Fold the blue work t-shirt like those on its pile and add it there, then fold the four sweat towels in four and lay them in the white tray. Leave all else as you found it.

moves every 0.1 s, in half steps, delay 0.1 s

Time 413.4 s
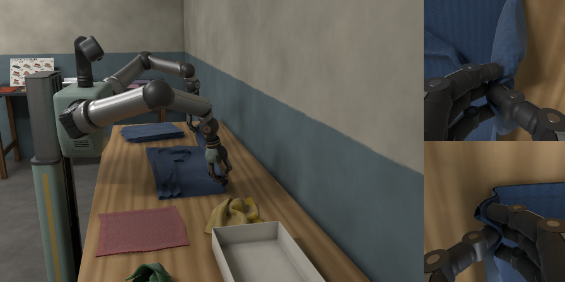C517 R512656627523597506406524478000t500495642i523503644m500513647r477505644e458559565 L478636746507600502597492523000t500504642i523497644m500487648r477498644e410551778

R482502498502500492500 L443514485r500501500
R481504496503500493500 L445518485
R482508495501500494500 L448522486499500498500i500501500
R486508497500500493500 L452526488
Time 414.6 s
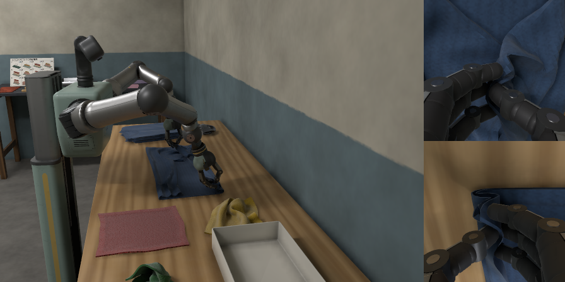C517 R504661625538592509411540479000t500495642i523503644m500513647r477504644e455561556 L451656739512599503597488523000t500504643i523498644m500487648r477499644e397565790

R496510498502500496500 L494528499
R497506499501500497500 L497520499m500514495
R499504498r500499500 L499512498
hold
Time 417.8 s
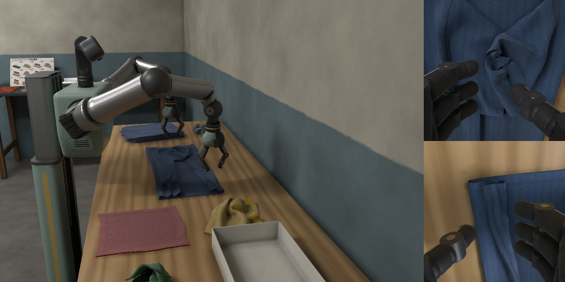C517 R503640625501600500403501477041t500470645i523529647m500529646r477529647e456550570 L449639739504600501597496523034t500527645i523474647m500475647r477475646e395557788

Lm500492500
Rt500497500 Li500495500
hold
B499503504
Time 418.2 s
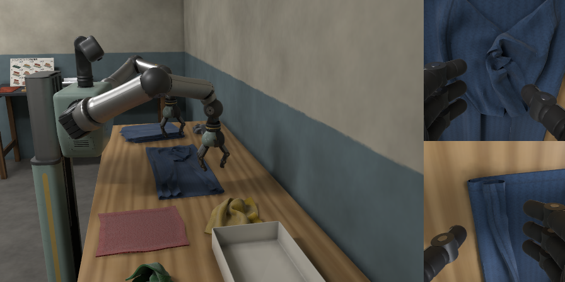C517 R503640625500600501403501477057t500462645i523537646m500537646r477536646e456550570 L449639739503600501597497523056t500537645i523464647m500464647r477464646e395557788

B497511514
B494523529
B491535544
B487544555
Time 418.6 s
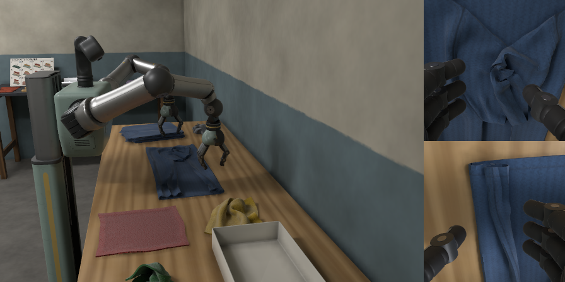C517 R503641635500600501404501473057t500462645i523537646m500537646r477537646e457550579 L444639746503600502596497527057t500538645i523463647m500463647r477463646e387557794

B485551563
B483555569
B483555570
B483553569
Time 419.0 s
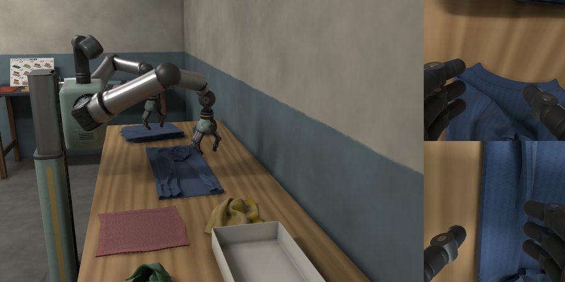C517 R493640684500600501411501455057t500462645i523537646m500537646r477537646e460550619 L415639782503600502590497544057t500538645i523463647m500463647r477463646e351557817

B485548562
B488541553
B491533542
B494522529
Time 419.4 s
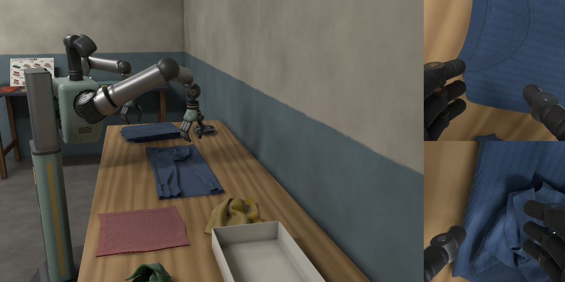C517 R475640730500600500421501439057t500462645i523537646m500537646r477537646e455550660 L379639811503600502579496561057t500538645i523463647m500463647r477463646e309557833

B497510514
hold
hold
hold
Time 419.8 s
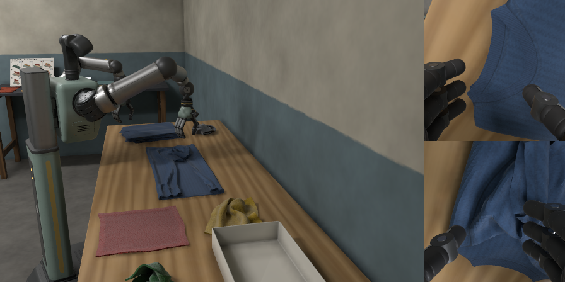C517 R468640741500600500424501435057t500462645i523537646m500537646r477537646e452550671 L368639818503600502576496565057t500538645i523463647m500463647r477463646e297557836

hold
hold
hold
hold
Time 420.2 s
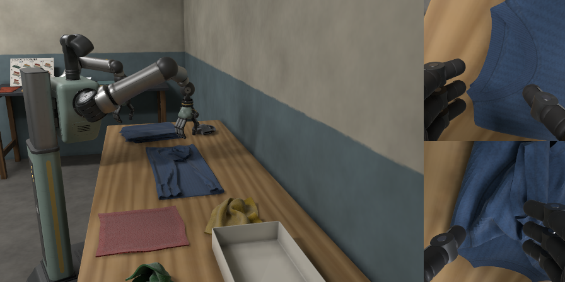C517 R468640741500600501424501435057t500462645i523537646m500537646r477537646e452550671 L368639818503600502576497565057t500538645i523463647m500463647r477463646e297557836

R498500497500502500500t500497500i500503500m500503500r500503500 L501500497500498500500t500499500i500501500m500501500
R494500494499504503500t500494500i500506500m500506500r500506500 L504500495t500495499i500502500m500502500r500502500
R490500492498506504500t500491500i500509500m500509500r500509500 L506500491500496500500t500499500i500501500m500501500r500501500
R490502492498508504500t500491500i500509500m500509500r500509500 L508498490500494500500
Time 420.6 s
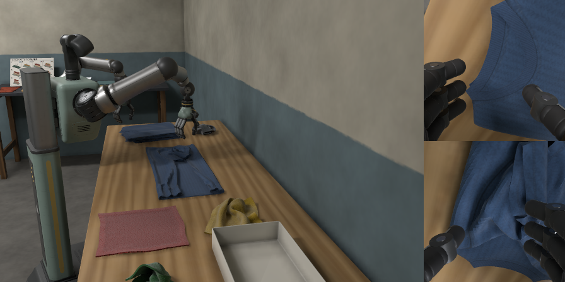C517 R468640741499600500423500436062t500460645i523539646m500539646r477539646e452550670 L369639817502600502575497566055t500537645i523464647m500464647r477463646e298557836

R486502490496510505500t500493500 L508498487500492500500
R483504489495510508500e497494502 L510500486500490500500
R483506489495512508500e495492503 L512500485500490500500
R485506488495512508500e497496502 L513498487500490500500
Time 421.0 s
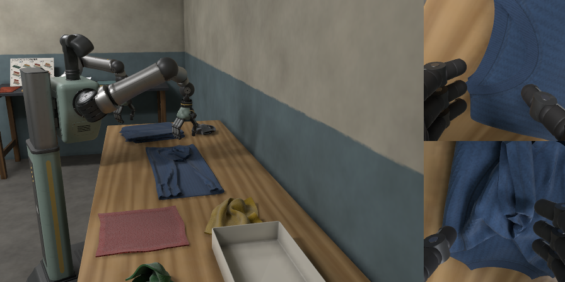C517 R465641739495600498419495441078t500451645i523548647m500547646r477547646e452550671 L371639815502600502571497570055t500537645i523464647m500464647r477464646e301555836

R485508488495512508500e500502500 L513498487500490500500
R483510489497512507500 L514498484500490500500
R485512488495512508500 L514500484498490501500
R485512488495512508500 L512500485498492501500
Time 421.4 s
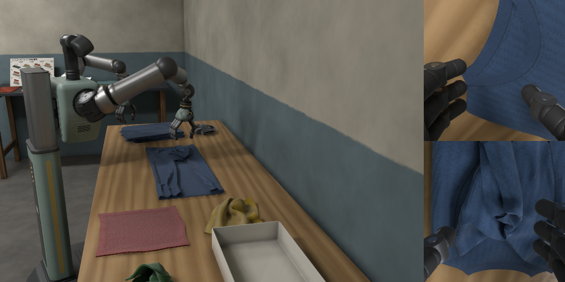C517 R462643737489599496414489449079t500451645i523548647m500548646r477548646e452550670 L374639812502600503566497575055t500537645i523464647m500464647r477464646e306553835

R485514491495512508500 L512500485499492498500
R485514491495512508500 L512498485499490498500
R486514490496512505500 L513498487500490500500
R486516490496512505500 L513500487500490500500
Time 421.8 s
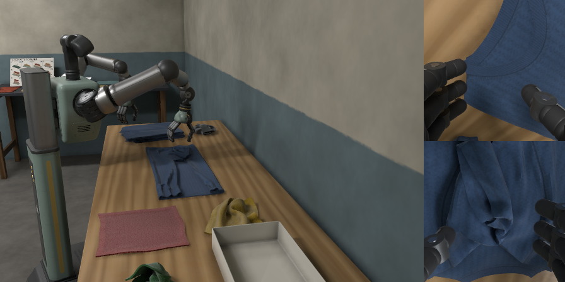C517 R459645735483598493411482458079t500451645i523548647m500548646r477548646e453553670 L377639809502600502560498580055t500537645i523464647m500464647r477464646e309552835

R486518490495512508500 L512500485500490500500
R486520490495512508500 L512498485500490500500
R487524492497510507500 L513498487500490500500
R486528493498506504500 L513500487500490500500e520488494
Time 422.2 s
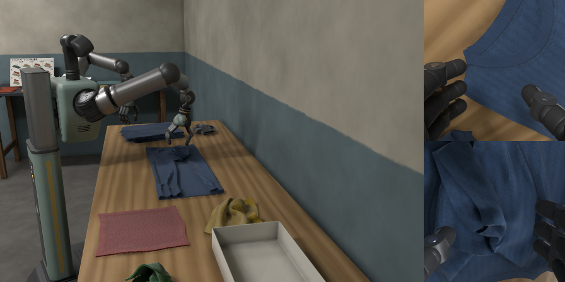C517 R456649733477597492409476467079t500451645i523548646m500548646r477548646e455556670 L380638806501600502554498584055t500537645i523464647m500464647r477464646e314550834

R484536494 L512500485500492500500
R483540496500502500500 L512498485500492500500
R481528496 L513498487500490500500
R472512494 L513500487498490501500
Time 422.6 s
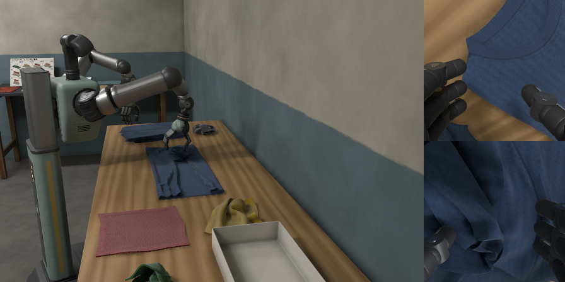C517 R453657732475597492408474470079t500451645i523548646m500548646r477548646e457561670 L383638804501600502548498588055t500537645i523464647m500464647r477464646e318548833

R462504493 L510500486498490501500
R457502492 L512498485499490498500
R454500492 L513498487499490498500
R454500492 L513500487500490500500
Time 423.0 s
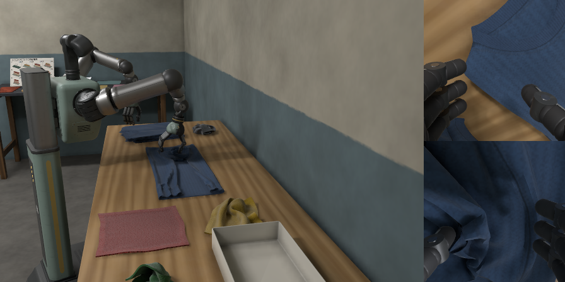C517 R446659731476597492408474470079t500451645i523548646m500548646r477548646e457562667 L386638801501600501541499591055t500537645i523464647m500464647r477464646e322547832

R457500492e500496493 L512500485500490500500
R458500494 L512500485500492500500
R458500494 L513498487500492500500
R457502492 L513498487500490500500
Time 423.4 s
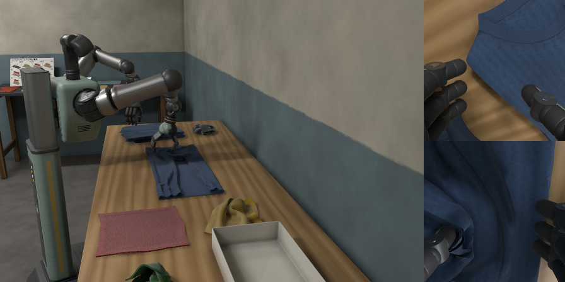C517 R436659729476597492408474470080t500450645i523548646m500548646r477548646e457562666 L389638798500600501535499594055t500537645i523464647m500464647r477464646e326547831

R457500492 L512500485500490500500
R457500492 L512500485500490500500
R455500493 L513498487500490500500
R455500493 L513498487500490500500
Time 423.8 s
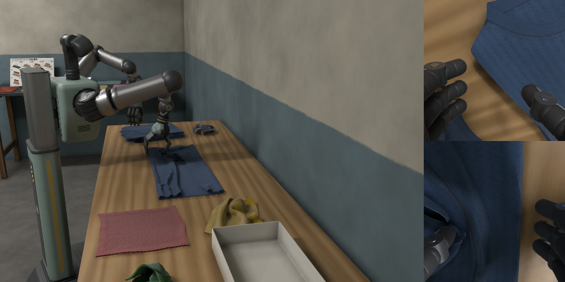C517 R427659728476597492408474470080t500450645i523548646m500548646r477548646e458563666 L392638795500600501527499596055t500537645i523464647m500464647r477464646e330546830

R462496493 L512500485500490500500e515490490
R471492492 L512500485500490500500
R480482494 L513498487499492498500
R486470497e494478494 L513498487499492498500
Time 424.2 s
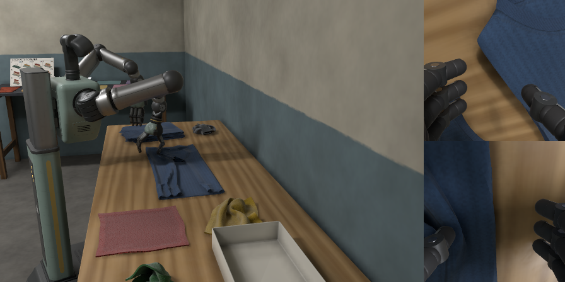C517 R419658727476597492408474470080t500450645i523548646m500548646r477548646e458563666 L395637792500600501520499598055t500537645i523464647m500464647r477464646e334544828

R491464497 L510500489500492500500
R493464497 L508500490500492500500
R496470498 L506500491500494500500
R497478499 L503500493
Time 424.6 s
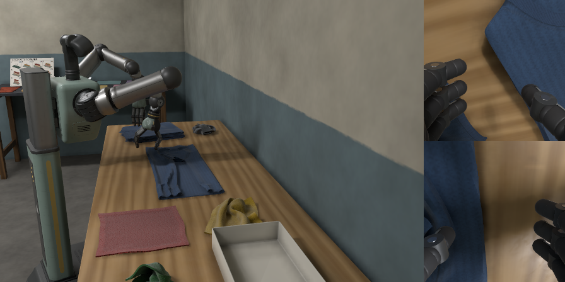C517 R417651726476597492408474470080t500450645i523548646m500548646r477548646e456558664 L398637790500600500514500599055t500537645i523464647m500464647r477464646e337544827

L501500497500498500500
hold
R499500498
hold
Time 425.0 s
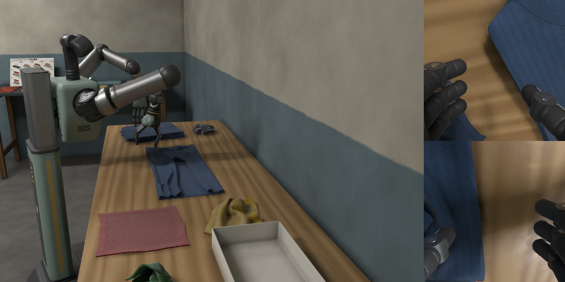C517 R417648726475597492408474470080t500450645i523548646m500548646r477548646e456557664 L399637789500600500512500599055t500537645i523464647m500464647r477464646e338544826

R500500500t500503500i500498500m500498500r500498500 L499500498
R508498502502494499500t500507500i500495500m500494500r500494500 L503500493500498500500
R521496503503490498500t500510500i500491500m500491500r500491500 L508502490500496500500
R533494507503484498500t500510500i500489500m500490500r500495500 L512502485500494500500
R543492511505478497500t500504500i500495500m500495500r500495500 L514504481500492500500
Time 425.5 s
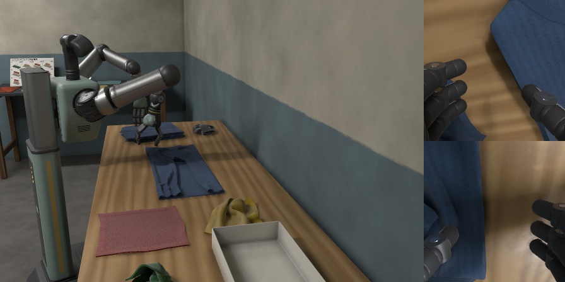C517 R419647727476597492409475467070t500455645i523543646m500543646r477543646e456556664 L400637788500600500511500599055t500537645i523464647m500464647r477464646e339544826

R553488516507472496500t500504500i500495500m500496500r500495500 L518506476500490500500
R560488519506468494500i500499500m500499500r500498500e488476515 L523506473500488500500
R561490520507466493500t500508499i500496500m500496500r500496500e488476518 L524508470500486500500
R559492521508466495500t500502500i500499500m500498500r500498500e490482518 L521510470499486498500
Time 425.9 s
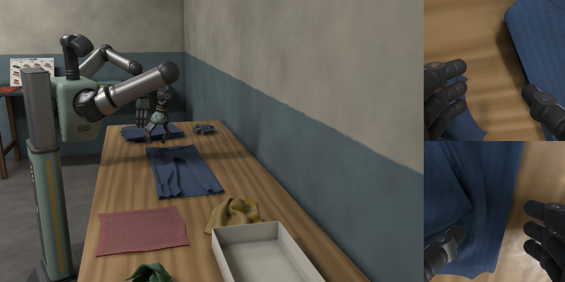C517 R431645730481598491417479448058t500461645i523537647m500537646r477538646e454553666 L404638783500600500503500600055t500537645i523464647m500464647r477464646e345545823

R556494523508466495500t500505500i500497500m500497500r500497500 L521510470499486498500
R552496526507466493500t500498500i500501500m500501500r500499500 L520510468500488500500
R551498527507466493500i500501500m500501500 L519510466500490500500
R546498527507466493500i500501500m500501500 L518512465499492498500
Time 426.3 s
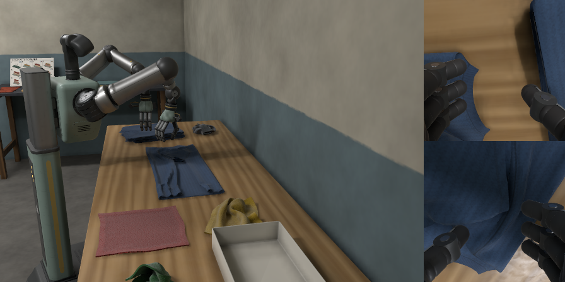C517 R444644735487599493433486427052t500465645i523535647m500535647r477535647e452549670 L409641777500600500493500600055t500537645i523464647m500464647r477464646e353546820

R544500531506464494500t500499500 L515514461497494499500
R542500535505464497500 L514514460497494499500e529506482
R542504542503464498500 L514516460497494499500e527506480
R539506546502464496500 L513516458497494499500e529510482
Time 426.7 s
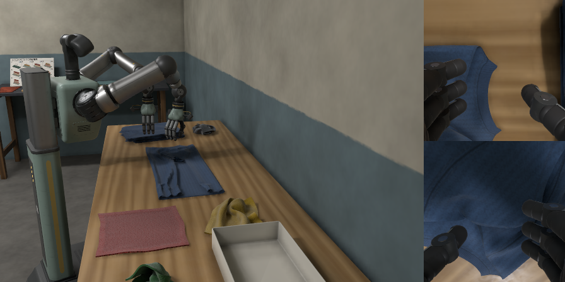C517 R454643743492599494454491412055t500463645i523536647m500536647r477535647e450548676 L413643769500600498487502599055t500537645i523464647m500464647r477464646e360547816

R536508553502466496500 L510518460497494499500e528512484
R535508554503466498500 L508518464498492497500
R532512553502464496500 L506520470496492498500
R528514551502464496500 L505522475497494499500
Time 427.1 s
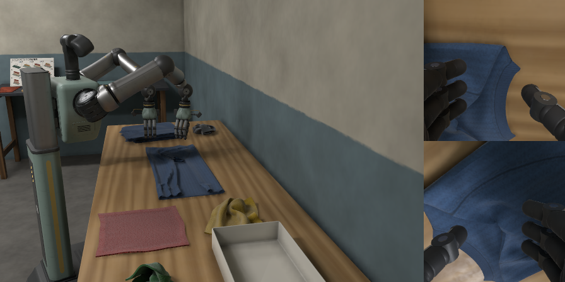C517 R463645754495600494479493402055t500463645i523536647m500536647r477535647e446549690 L416647760501600497482504598055t500537645i523464647m500464647r477464646e366550812

R522518545502466496500 L502524484498496501500
R519520537503466498500e488526541 L500526493499496498500
R513522527503464498500e499532527 L498532497
R508528519502466496500e502530518 L497536499
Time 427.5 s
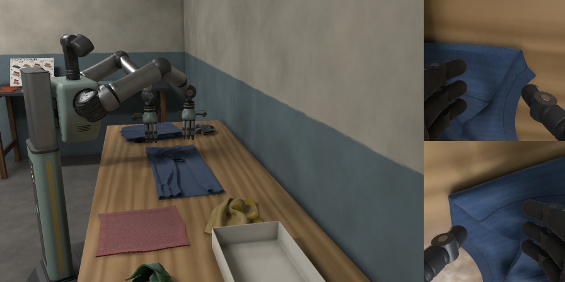C517 R469648764499600494506494400055t500463645i523536647m500536647r477535647e441553701 L417652756501600495478505597055t500537645i523464647m500464647r477464646e369553811

R503538508502478496500e507528507 L499534498
R499546503502492499500 L499528498500500500500
R499546498 L497522499
R499540498 L497516499
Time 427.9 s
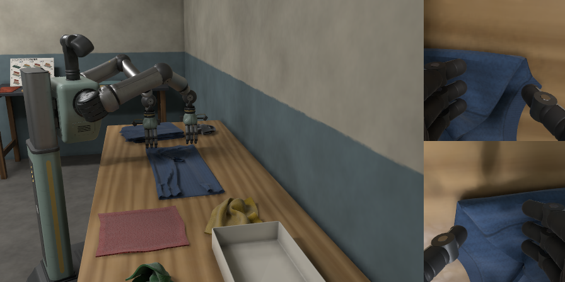C517 R470657767501600495523495403055t500463645i523536647m500536647r477535647e442560704 L417660756501600495478505597055t500537645i523464647m500464647r477464646e371558811

R499522498 L499508498
L499502498
R497500499
hold
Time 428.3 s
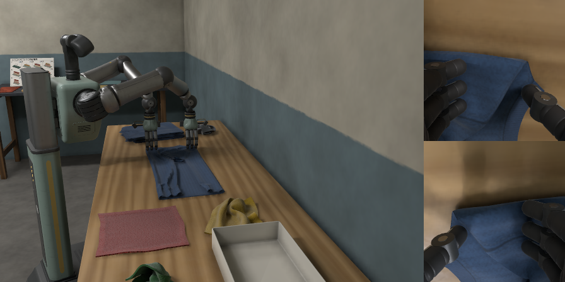C517 R470662767501600495523495403055t500463645i523536647m500536647r477535647e443563704 L417662756501600495478505597055t500537645i523464647m500464647r477464646e372559812

hold
hold
R499500498 L499502498
R499504498 L499504498
R499506498 L499506498
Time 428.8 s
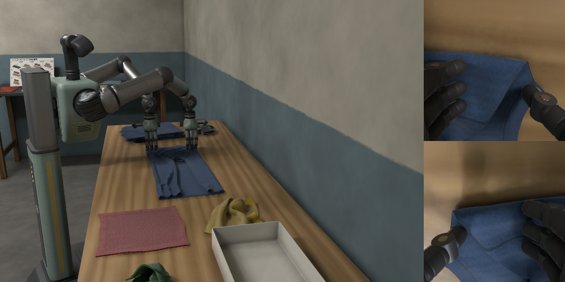C517 R470662767501600495523495403055t500463645i523536647m500536647r477535647e443563704 L417662756501600495478505597055t500537645i523464647m500464647r477464646e372559812

R499506498 L499506498
R499506498 L499506498
R499506498 L497504499
R499506498 L497504499
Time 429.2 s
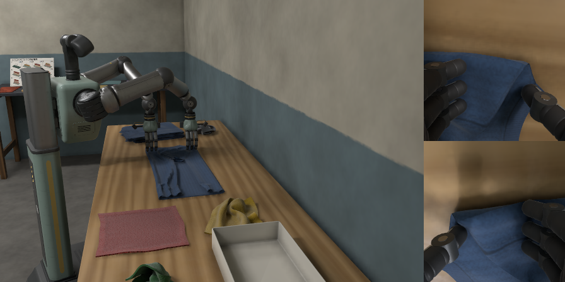C517 R470664767501600495522495403055t500463645i523536647m500536647r477535647e443564705 L417663756501600495478505597055t500537645i523464647m500464647r477464646e372560811

R499506498 L499506498
R499506498 L499506498
R498508497 L500506500
R498506497 L500506500
